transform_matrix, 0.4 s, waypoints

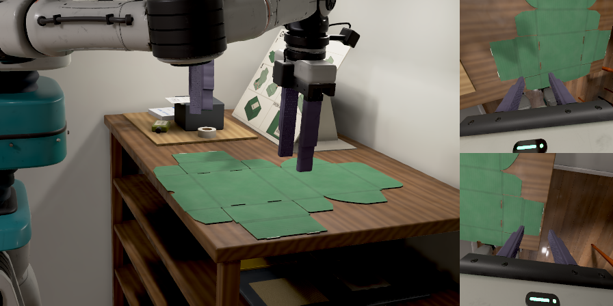R 478 -299 138, 0 7 -100, 1 -100 -7, 60. L 447 116 136, -8 -33 -94, 7 -94 32, 60. Base. Camera 22 -1213 430, 34 90 -27, 94 -34 3
right matrix: 1.000 0.013 -0.002 0.478 0.013 -0.998 0.069 -0.299 -0.001 -0.069 -0.998 0.138; gripper: 0.060
left matrix: 0.994 0.071 -0.085 0.447 0.040 -0.944 -0.328 0.116 -0.103 0.322 -0.941 0.136; gripper: 0.060
base: 0.000 0.000 0.000

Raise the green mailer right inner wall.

right matrix: 1.000 0.013 -0.001 0.478 0.013 -0.998 0.069 -0.299 -0.001 -0.069 -0.998 0.139
left matrix: 1.000 0.018 -0.002 0.469 0.018 -0.998 -0.068 0.172 -0.003 0.068 -0.998 0.139
